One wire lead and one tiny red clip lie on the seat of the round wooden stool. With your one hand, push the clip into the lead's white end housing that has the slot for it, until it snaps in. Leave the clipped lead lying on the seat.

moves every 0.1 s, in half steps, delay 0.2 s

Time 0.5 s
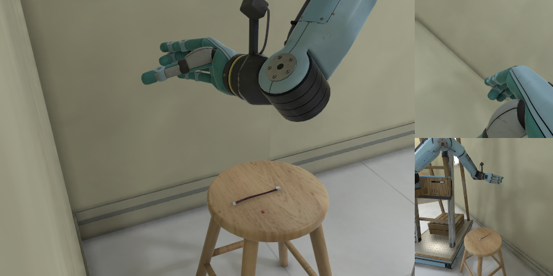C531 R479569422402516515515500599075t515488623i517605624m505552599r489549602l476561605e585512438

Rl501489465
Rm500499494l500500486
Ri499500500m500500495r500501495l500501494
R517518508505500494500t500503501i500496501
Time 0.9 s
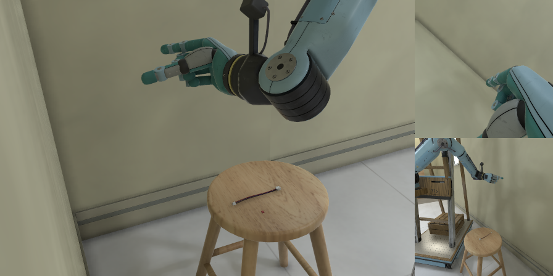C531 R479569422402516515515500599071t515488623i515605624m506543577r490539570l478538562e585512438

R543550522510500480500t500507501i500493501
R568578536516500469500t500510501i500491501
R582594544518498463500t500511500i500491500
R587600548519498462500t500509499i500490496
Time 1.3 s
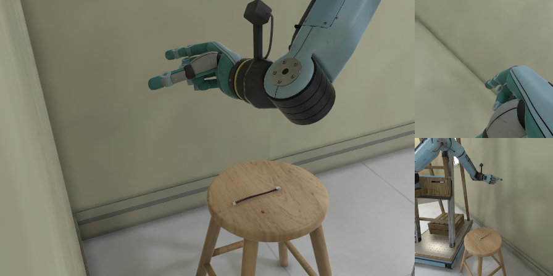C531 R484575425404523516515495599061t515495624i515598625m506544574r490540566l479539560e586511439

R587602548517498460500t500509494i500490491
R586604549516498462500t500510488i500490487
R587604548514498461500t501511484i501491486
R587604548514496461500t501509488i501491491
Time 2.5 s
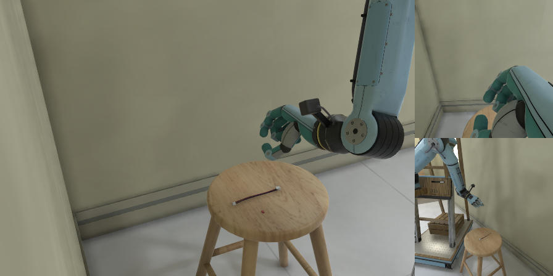C531 R526627448434573520494469595010t517529606i518564608m506543574r490540566l479539560e590519453

R580606547505486454500t500502501i499503502m500500501r500500501
R572594541504488455500t500501501l500500501
R558576533503490462500r500500501
R539550522502492474500i500501500
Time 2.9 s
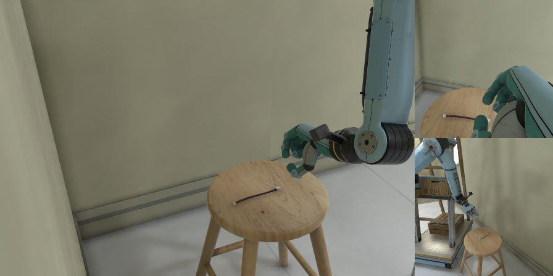C531 R539644455453586518480470593009t517529607i518563608m506543574r490540566l478539560e591525457

hold
R509510504
R503502500500500497500
hold
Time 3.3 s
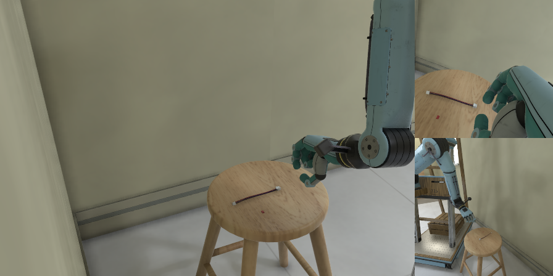C531 R544651458462591517473471592008t517530606i518564608m506543575r490540566l479539560e591526459

hold
hold
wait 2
R501496498
hold
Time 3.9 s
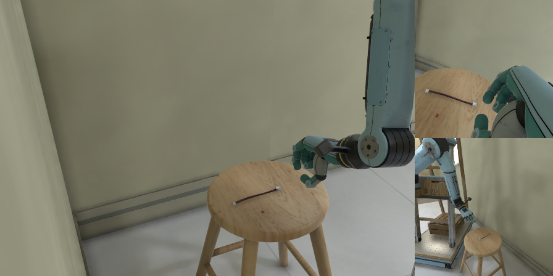C531 R544651458463591517473472592008t517530606i518564608m506543575r490540566l479539560e591526459

hold
hold
R494500498500500497500
R471518498496500489500
R442540497491500478500
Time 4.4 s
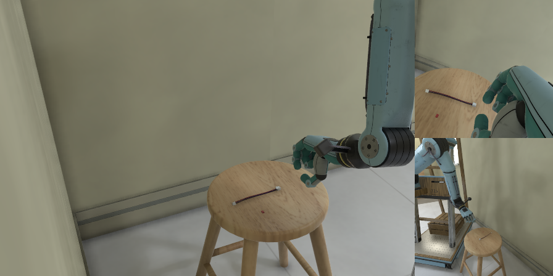C531 R544651458463591517473472592008t517530606i518564608m506543575r490540566l479539560e591526459

R422558497487500470500
R418568496485500464500
R425570496482498461500
R440570497481498458500
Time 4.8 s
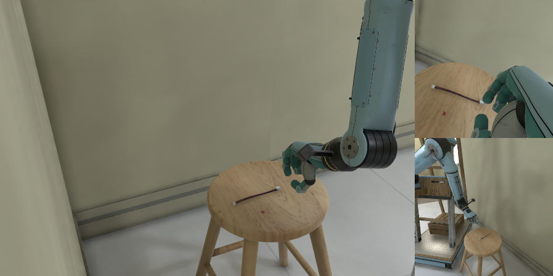C531 R536658458473596513471479593008t517530606i518564608m506543575r490540566l479539560e586530456

R457558498482498464500
R474546498486500472500
R486526499490500483500
hold
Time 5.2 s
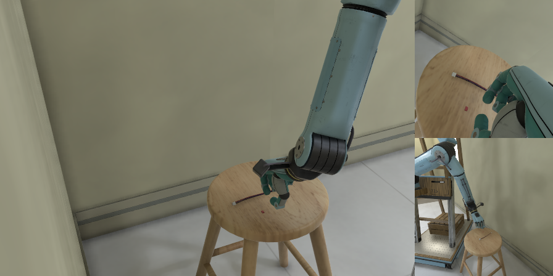C531 R528669457494600503468495594008t517530606i518564608m506543575r490540566l479539560e581535452

R498502499
hold
hold
hold
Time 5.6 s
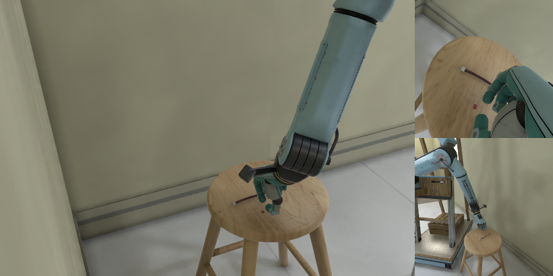C531 R527671457500600500467500595008t517530606i518564608m506543575r490540566l479539560e581537452

hold
hold
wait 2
R492520507
R485540514500502500500
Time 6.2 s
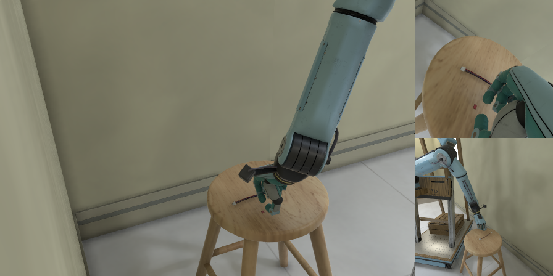C531 R527671457500600500468500595008t517530606i518564608m506543575r490540566l479539560e581537452

R485544514
R490532507
R496516502
R500508500
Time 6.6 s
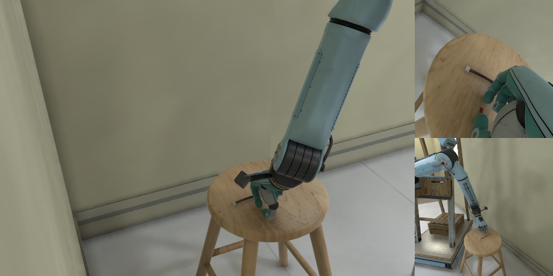C531 R525677459500600499468501595008t517530606i518564608m506543575r490540566l479539560e579542453

hold
hold
Rt500501501i500499501
Rt500505500i500496501
R501500498
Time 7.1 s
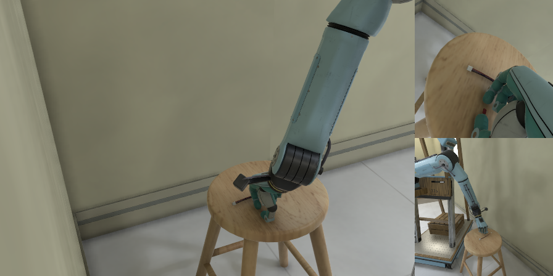C531 R525678459500600500468500595008t517530606i518563607m506543575r490540566l479539560e579543453

Ri500495501
Rt500502500i500495500
hold
Rt500502500i500495500
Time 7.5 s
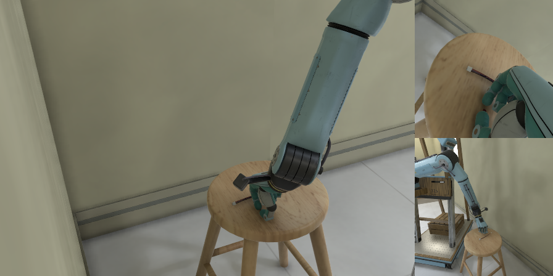C531 R525678459500600500468500595001t517535606i518559608m506543574r490540566l479539560e579543453

Rt500502500i500496500
Rt500502500i500496500
Rt500499500i500499500
Rt501501498i501497498m500500498r500500498l500500498
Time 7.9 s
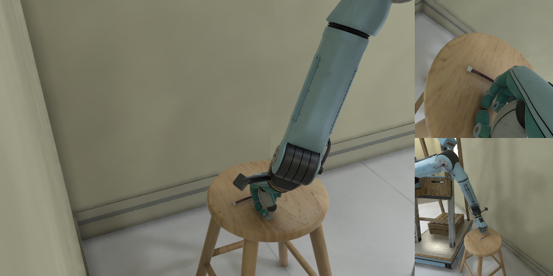C531 R525678459500600500468500595000t517536607i519555608m506543574r490540566l479539560e579543453

Rt501502498m500500497r500500497
Rt501504498i501496499m500500497r500500497l501500497
Rm500500497r500500497
Ri500497499m500500497r500500497l501501498
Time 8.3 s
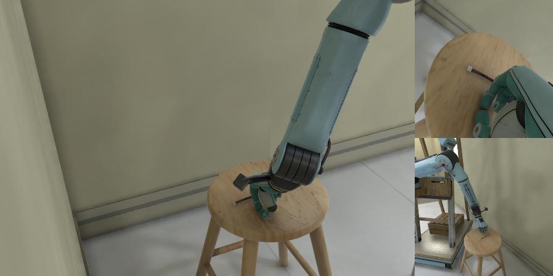C531 R525678459500600500468500595000t518536606i519554607m506543572r490540564l479539558e579543453

Rt500504498m500500497r500500497l500500498
Rm500500497r500500497l500500498
hold
Rm500500497r500501498l500501498
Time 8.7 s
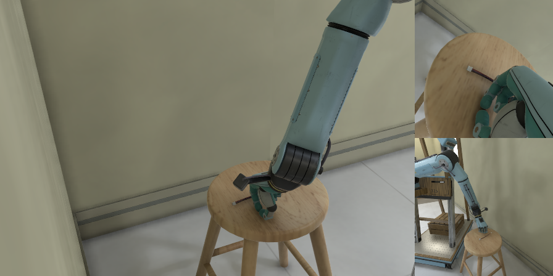C531 R525678459500600500468500595000t517536606i519554607m506543568r490540560l479540555e579543453

hold
hold
R502492497m500501499r499501499l500501499
R502484497
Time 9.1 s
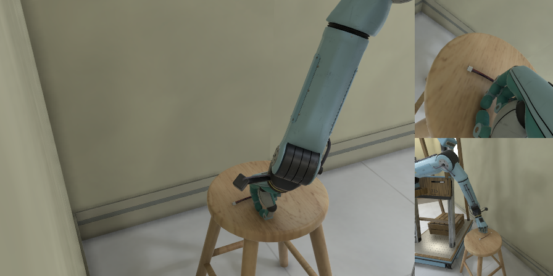C531 R525678459500600500468500595000t517536606i519554607m506543565r491541558l479541553e579543453

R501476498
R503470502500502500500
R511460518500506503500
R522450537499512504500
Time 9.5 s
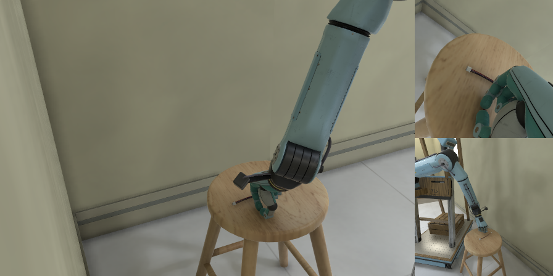C531 R525676459500600500468500595000t517536606i519554607m506544564r490542558l478542552e580541453

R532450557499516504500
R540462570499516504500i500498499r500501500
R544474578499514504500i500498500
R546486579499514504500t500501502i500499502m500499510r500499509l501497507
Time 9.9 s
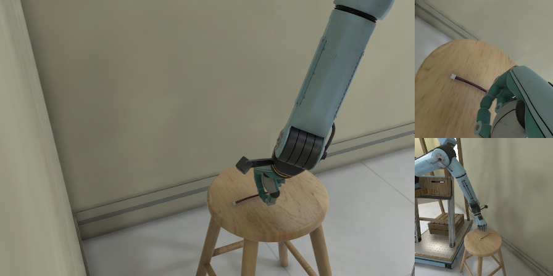C531 R528669465498600499474500597000t518539605i519552606m506544564r490542558l478542552e585534456

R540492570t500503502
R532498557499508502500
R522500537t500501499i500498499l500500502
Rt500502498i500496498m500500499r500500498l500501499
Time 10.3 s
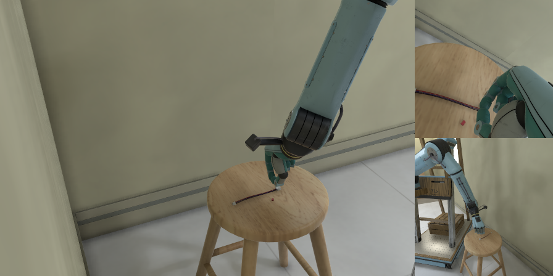C531 R535667478495600499481500598000t518540607i519552609m506543574r490541566l479539559e590532462

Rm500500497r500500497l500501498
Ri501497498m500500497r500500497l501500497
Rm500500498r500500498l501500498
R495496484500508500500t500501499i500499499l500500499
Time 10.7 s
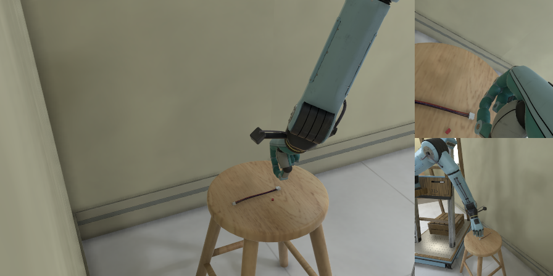C531 R537667480495600499482501598000t517540606i519551608m506543572r490541564l479539558e592532463

R487494460500522497500t500496501i499505500m500500501r500500501l500500501
R482498444501534496500t500492501i498511500m500500502r500500502l500500502
R482504441501540496500t500491502i498511500
R485514446501544496500t500494501i499508500m500500502r500500502l500500502
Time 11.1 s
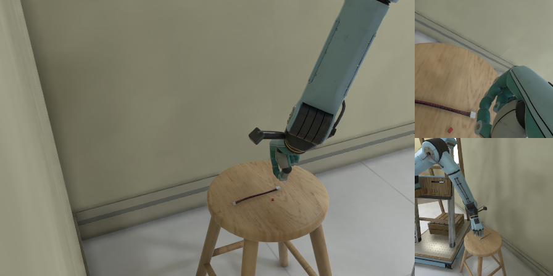C531 R535667477496600499488501599000t517538607i519554608m507543571r490541563l479539557e589533460

R487524458501544496500t500497499
R491530468502540494500i500501500
R494530481501534496500
R498524489501524496500
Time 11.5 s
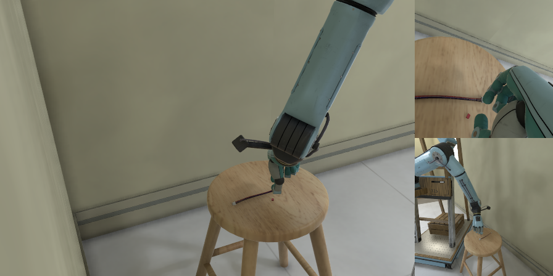C531 R533670469498600500515500599008t517530607i518564608m507543574r490541566l478539559e582539456

hold
hold
hold
R500498500
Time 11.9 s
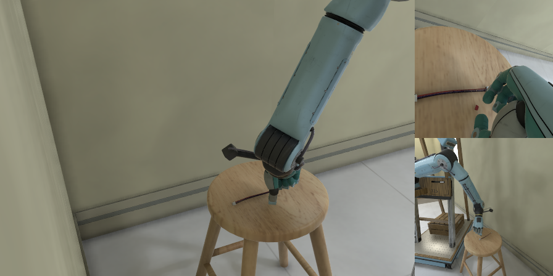C531 R533673468500600500525500597008t517530606i518564608m507543574r490541566l478539559e580543454

hold
hold
R498506503
R494518511
R493526512
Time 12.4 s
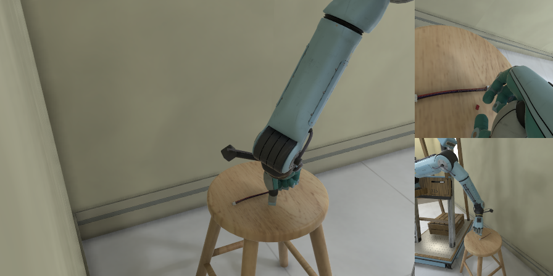C531 R532674468500600500525500597008t517530606i518564608m507543574r490541566l478539559e580544454

R496522509
R498514503
R499508502
hold
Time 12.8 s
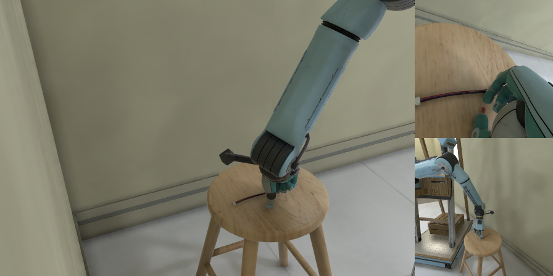C531 R531677470500600500525500597008t517530606i518564608m507543574r490541566l478539559e579547455

hold
hold
Rt500502500i500498500
Rt500505500i500496500
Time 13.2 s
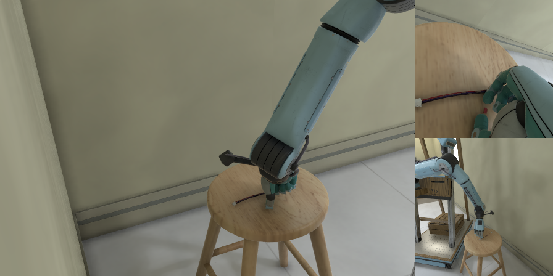C531 R531678470500600500525500597008t517530606i518563607m507543574r490541566l478539559e579548455

hold
Ri500496501
Ri500496501
Rt500501500i500496500
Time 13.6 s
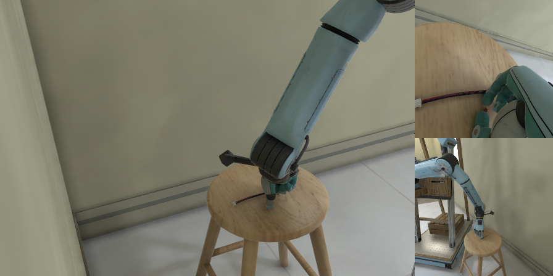C531 R531678470500600500525500597002t517535606i518560607m507543574r490541566l478539559e579548455

Rt500502500i500495500
Rt500503500i500495500
Ri500496500
Rt500499499i500499500
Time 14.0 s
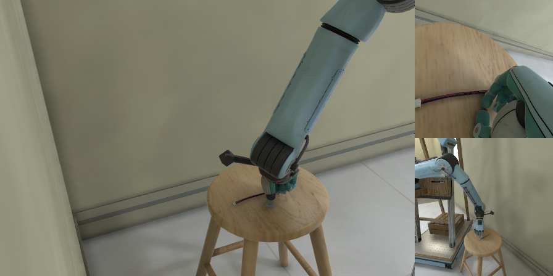C531 R531678470500600501525499597000t517536607i519555608m507543574r490541566l478539559e579548455

Rt501502498i501498498m500500499r500500498l501500499
Ri501497498m500500497r500500497l501500497
Rt501504498
Ri500497499m500500497r500500497l501500497
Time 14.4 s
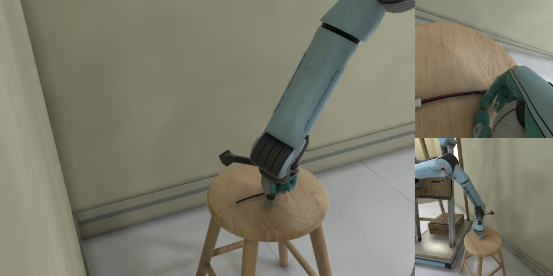C531 R531678470500600500525500597000t518536606i519555607m507543572r490540564l479539557e579548455

Rm500500497r500500497
Rm500500497l500500498
Rm500500497r500500497l500500498
hold
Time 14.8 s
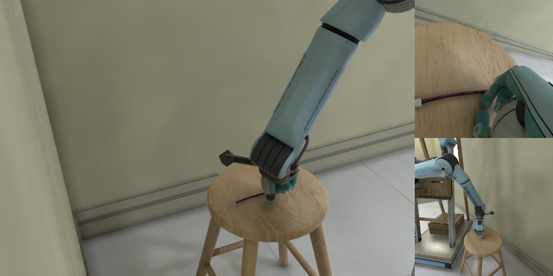C531 R531678470500600500525500597000t518536606i519555607m507543568r490540561l479539555e579548455

Rm500500497r500501498l500501498
R501498498
R501492498
R501484498m500501499r500501499l500501499
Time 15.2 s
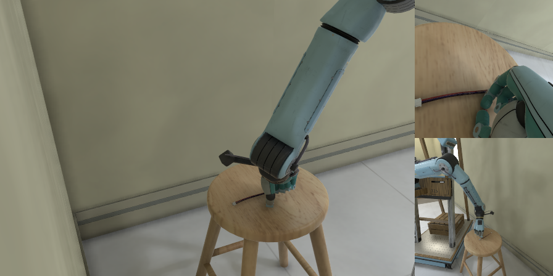C531 R531678470500600500525500597000t518536606i519555607m507543565r490541558l479540553e579548455

R501476498
R502468501499496502500
R504460508500484503500
R506454515499472504500
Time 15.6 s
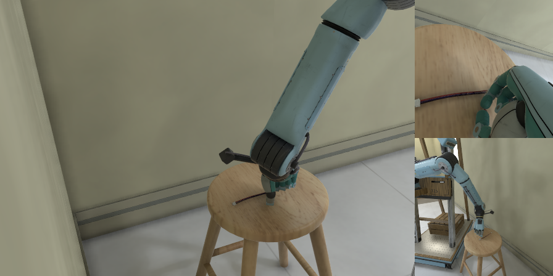C531 R532675470500600500524500597000t518536606i519555608m507544564r490542558l478541552e580546455

R512456521499462504500
R515462526499456504500
R519472534501454506500
R521482538501456506500
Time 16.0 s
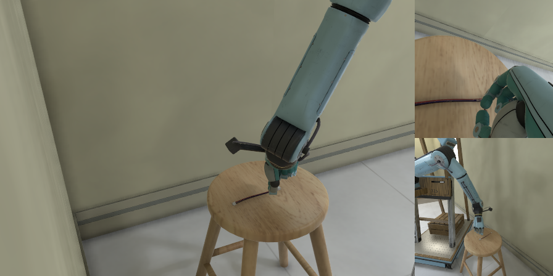C531 R533669473498600500507500600000t518536606i519555608m507544564r490542557l478541552e585537457

R521490536499464504500
R517496530499472504500
R513498520500482503500
hold
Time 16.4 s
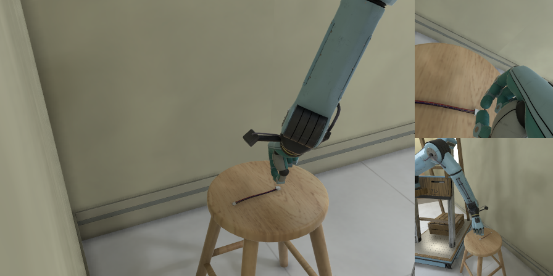C531 R536667479496600499486500599000t518536606i519555608m507544564r490542557l478541552e590532462

hold
hold
hold
R491510496497500500500
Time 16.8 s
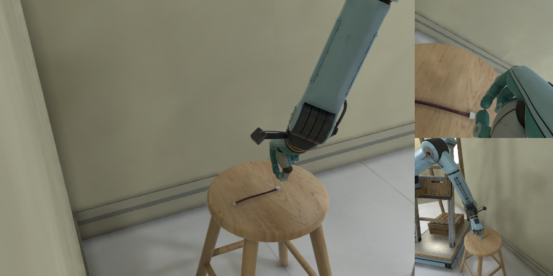C531 R536667480495600499481500598000t518536606i519555608m507544564r490542557l478541552e591532463

R483524492494500498500
R479534492491502498500
R482538494491502498500
R488534496491502498500
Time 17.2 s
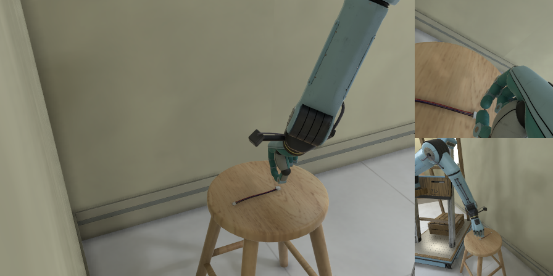C531 R534670479496600496482503598000t518536606i519555608m507544564r490542557l478541552e590535463

R496528499491500498500
R499520502
R504514501
R504508501498500499500
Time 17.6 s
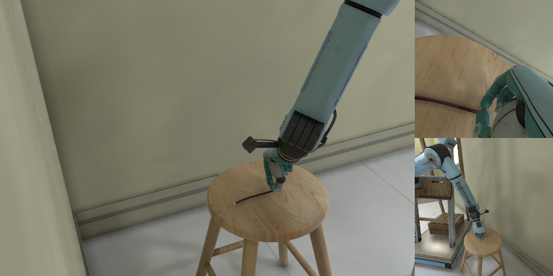C531 R533675479496600492482508598000t518536606i519555608m507544564r490542557l478541552e590539464

hold
hold
hold
R503498500
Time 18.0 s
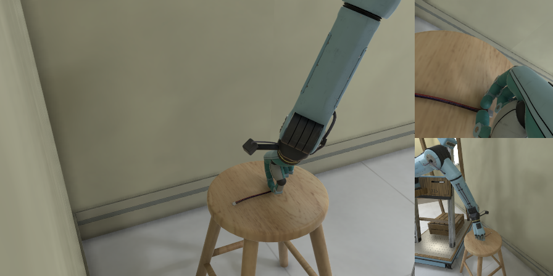C531 R534677479497600491482508598000t518536606i519555608m507544564r490542557l478541552e590540464

R504498501
R506498502
R506498502
R506500502
R507500500
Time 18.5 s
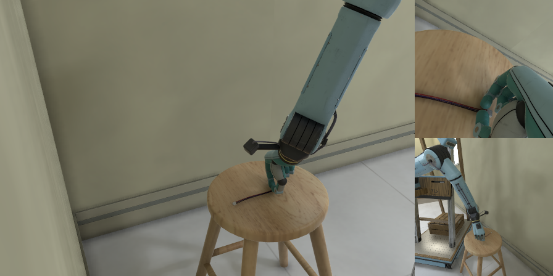C531 R534677479497600491482508598000t518536606i519555608m507544564r490542557l478541552e590540465

R507500500
R506500502
R503498502
R502498504
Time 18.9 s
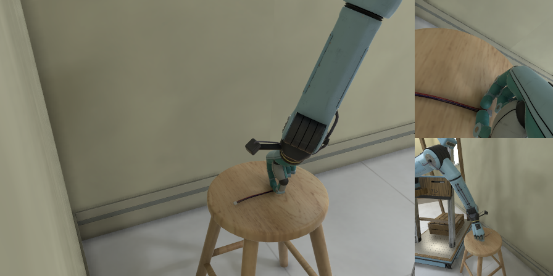C531 R535677480497600491482508598000t518536606i519555608m507544564r490542557l478541552e590540465

R500496503t500504499i501496498
R499496504502496501500
R499496504
R501496506502494501500
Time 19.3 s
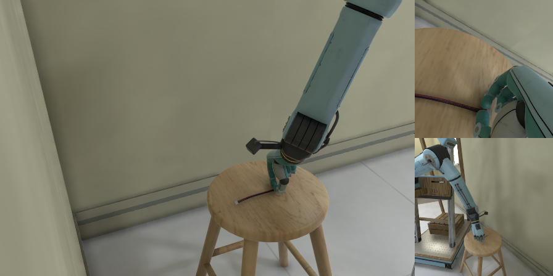C531 R535677480497600491482508598000t517536607i519554607m507544564r490542557l478541552e591540466

R501496506504494501500
R501496506504494501500
R500496503506494502500
R502498504506494502500
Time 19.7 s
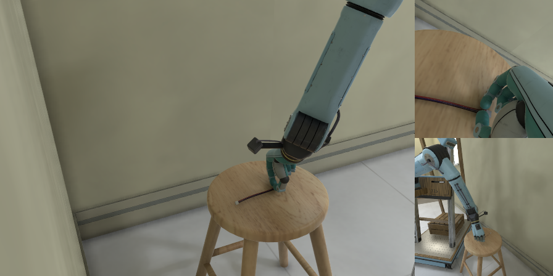C531 R535677482497600492479507598000t517536607i519554607m507544564r490542557l478541552e591540466

R502498504504492501500
R504500505502492501500
R503500502498490499500
R505498504494490498500
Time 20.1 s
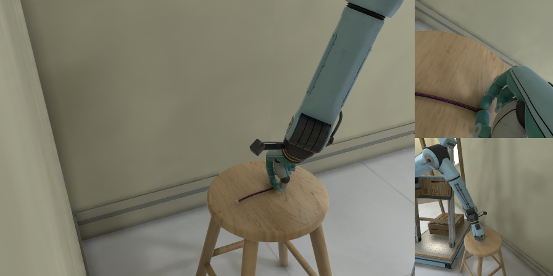C531 R535677482496600495475504597000t517536607i519554607m507544564r490542557l478541552e591540466

R505498504488488496500
R505496504484488495500
R505496504480488493500
R504496501482488491500
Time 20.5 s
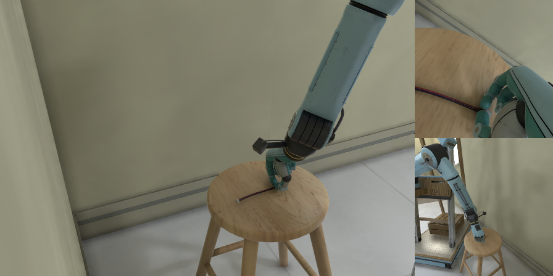C531 R536677483499599489469510595000t517536607i519554607m507544564r490542557l478541552e593539467

R504496501489488494500
R504496501500490500500
R507498500511494506500t500505497i500498499
R507498500518498509500
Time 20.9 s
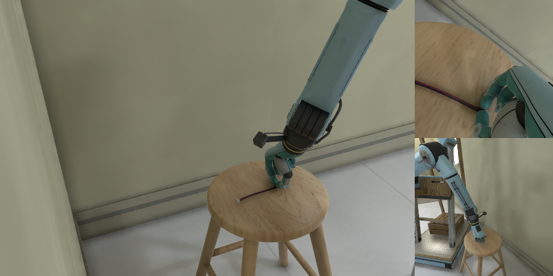C531 R537677483503598483464517592000t517536607i519554607m507544564r490542557l478541552e594537468

hold
R501498498
hold
R501500498502500501500
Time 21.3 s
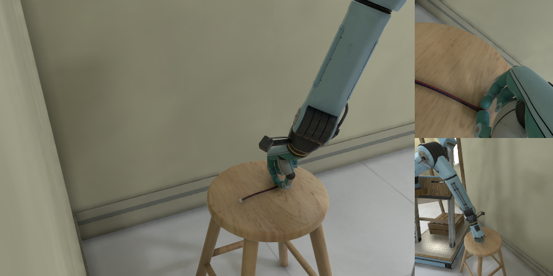C531 R538677483499600490463509592000t517536607i519554607m507544564r490542557l478541552e595538469

R501498498
hold
hold
hold
